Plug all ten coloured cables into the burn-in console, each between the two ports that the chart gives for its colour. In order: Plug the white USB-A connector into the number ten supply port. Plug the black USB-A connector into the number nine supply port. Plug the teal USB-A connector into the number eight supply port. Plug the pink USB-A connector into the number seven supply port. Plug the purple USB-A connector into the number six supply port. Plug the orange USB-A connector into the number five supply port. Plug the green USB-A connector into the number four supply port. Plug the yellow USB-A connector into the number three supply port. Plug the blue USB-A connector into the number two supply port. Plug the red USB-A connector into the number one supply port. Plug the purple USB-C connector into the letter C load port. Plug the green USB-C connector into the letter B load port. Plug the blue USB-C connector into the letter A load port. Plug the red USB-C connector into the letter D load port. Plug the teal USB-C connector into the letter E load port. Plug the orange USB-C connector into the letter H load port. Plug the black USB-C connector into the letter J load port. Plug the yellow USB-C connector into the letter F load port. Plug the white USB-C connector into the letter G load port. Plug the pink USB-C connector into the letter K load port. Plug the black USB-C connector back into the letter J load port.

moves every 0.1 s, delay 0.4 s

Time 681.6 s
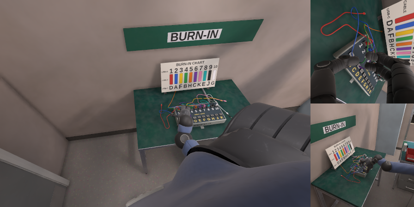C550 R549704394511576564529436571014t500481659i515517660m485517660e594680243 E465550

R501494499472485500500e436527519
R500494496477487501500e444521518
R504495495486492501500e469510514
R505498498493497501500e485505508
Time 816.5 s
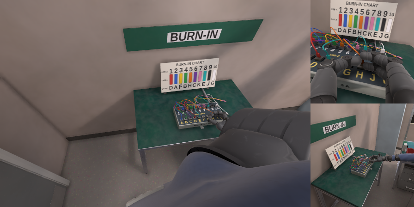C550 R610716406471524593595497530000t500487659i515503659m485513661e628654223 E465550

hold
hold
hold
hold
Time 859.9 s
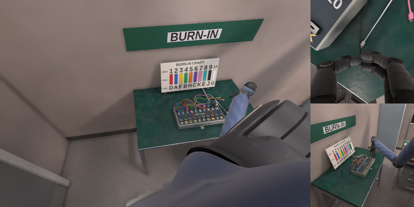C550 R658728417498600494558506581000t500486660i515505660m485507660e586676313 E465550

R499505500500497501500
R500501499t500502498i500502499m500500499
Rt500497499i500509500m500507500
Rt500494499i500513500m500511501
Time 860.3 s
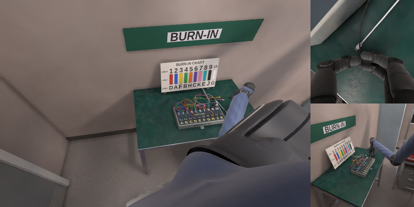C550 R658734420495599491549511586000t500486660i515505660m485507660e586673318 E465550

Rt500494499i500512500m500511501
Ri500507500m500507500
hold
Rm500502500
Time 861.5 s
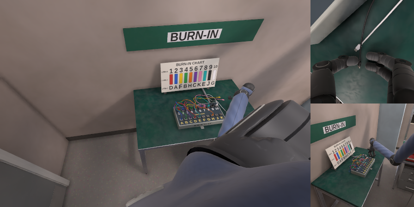C550 R658735420494599491548510587018t500479658i515519660m485519660e586673318 E465550

R503498499
R502498500
R501498501
R501498502m500500499
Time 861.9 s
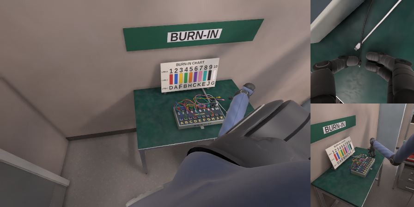C550 R659735419494599491548510587018t500479658i515519660m485519660e586673319 E465550

R501498502
hold
hold
hold
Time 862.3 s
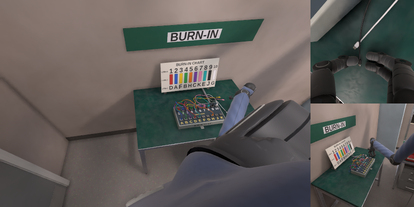C550 R660735420494599491548511587018t500479658i515519660m485519660e587673320 E465550

R499494498502498498500m500500501
R499491498505495497500
R497492501507494497500
R495495506507493496500
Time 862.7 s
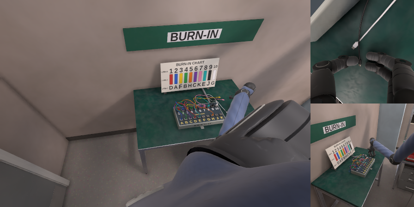C550 R660735421494599491548511587018t500479658i515519660m485519659e587672320 E465550

R494498508505494497500
R495500506504496498500
R497501503
R499502500
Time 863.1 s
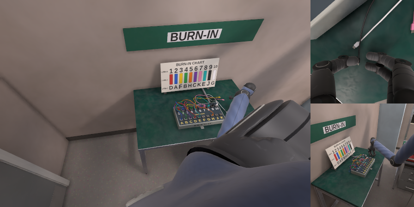C550 R659732422500600499541501591018t500479658i515519660m485519660e583675316 E465550

R500501499
R499501498
R499500498
R500500499
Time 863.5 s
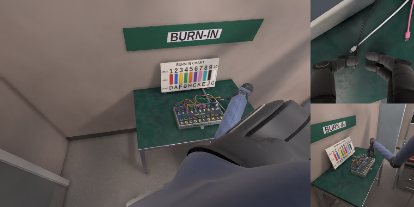C550 R658734424501600503537497593018t500479658i515519660m485519660e581676316 E465550

Rt500501500
hold
hold
Rt500500501
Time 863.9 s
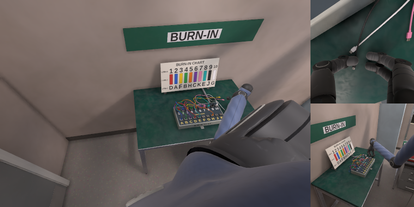C550 R658735424501600503537497593018t500479658i515519660m485519660e580676316 E465550

hold
R500499499
R500500499
hold
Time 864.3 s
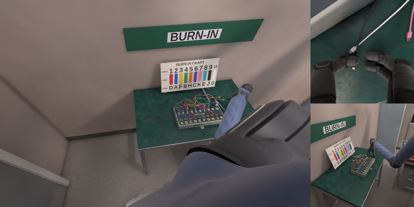C550 R658735424501600503538497593017t500480658i515519660m485519660e580676316 E465550

hold
R500500500
R501499501
R501499501
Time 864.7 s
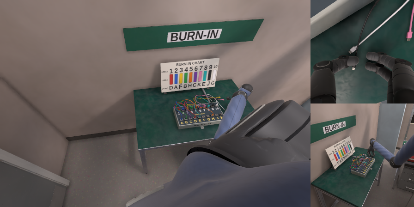C550 R658735425501600503538497593017t500480659i515519660m485519660e580676316 E465550

R501500501
R500499501
hold
hold
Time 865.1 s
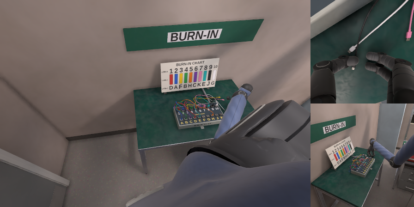C550 R659735425501600503538497593017t500479659i515519660m485519660e581676317 E465550

hold
R499497499t500500499
R499494497501501500500
R499493491501503500500
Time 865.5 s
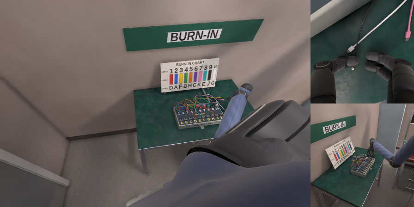C550 R659735426501600502538497593017t500479659i515519660m485519660e581675317 E465550

R499493485500505500500
R500496485499506500500
R502499488499506500500t500500501
R501501493
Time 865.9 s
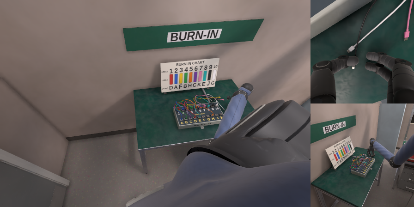C550 R658734424501600503539497592017t500479658i515519660m485519660e580676316 E465550

R500501497
hold
R500499499
hold
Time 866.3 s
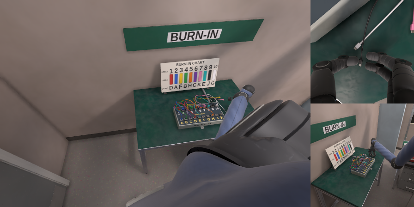C550 R659733420501600502546497589017t500479659i515519660m485519660e580678313 E465550

hold
hold
hold
hold
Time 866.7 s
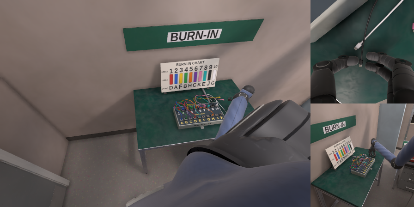C550 R659734420501600502546498589017t500479659i515519660m485519660e580678312 E465550

hold
hold
R499498499501500500500t500503500i500497500m500498500
R499497497505500498500t500503498i500498499m500498499
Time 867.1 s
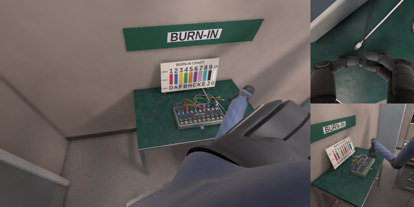C550 R659734420501600502546498589017t500479659i515519660m485519660e580678313 E465550

R499496494509500496500t500502500i500498500m500498500
R499497493511499494500t500502499i500498499m500497499
R499499495510499494500t500500501i500499500m500499500
R499501498507500496500
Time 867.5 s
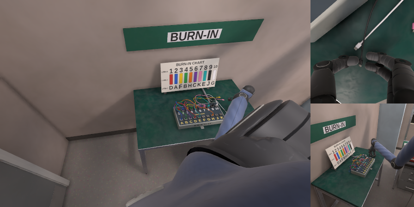C550 R659734419502600505546494589014t500481659i515518660m485518660e578678311 E465550

R500502500
R500502499
R501501498
R500500498
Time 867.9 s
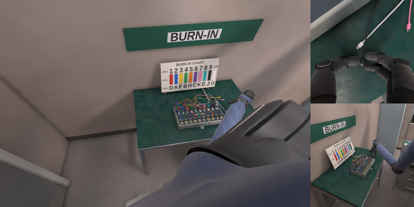C550 R659734419509598519544479587012t500482659i515516659m485516660e568682307 E465550

R499498499
hold
R500498499
hold
hold
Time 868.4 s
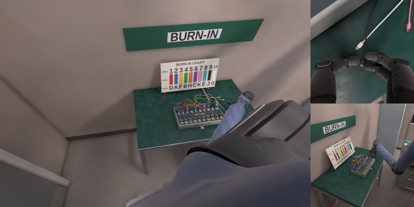C550 R659735419510598519544479587011t500482659i515516660m485516660e568683306 E465550

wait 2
R500499499
hold
R500500499
Rt500505500i500496501m500495501
Rm500495500
Ri500495500m500495500
Rt500504500i500495500m500494500
Rt500499500i500495500m500499500
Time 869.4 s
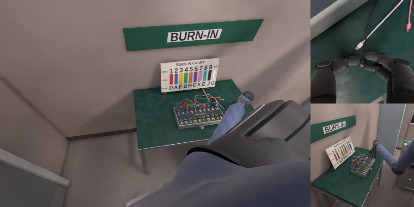C550 R659735419510598519544479587012t500482659i515516660m485516660e568682307 E465550

Rt500500499i500500499m500498499
Rt500503498i500498499m500497498
Rt500505498i500497498m500495498
Rt500506497m500495497
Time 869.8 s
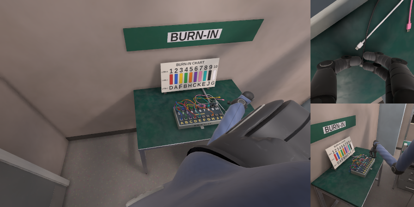C550 R659735419510598519544479587002t500486659i515511660m485511661e568682307 E465550

R500500499
Rm500496498
hold
Rt500505497
